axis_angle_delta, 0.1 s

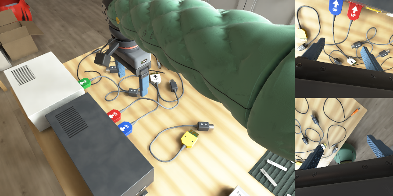R 847 -172 275, 0 0 -100, 0 -100 0, 110. L 777 204 167, 0 0 -100, 72 -69 0, 90. Camera 693 594 556, 7 -65 -76, -100 -9 -2

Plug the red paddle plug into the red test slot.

done
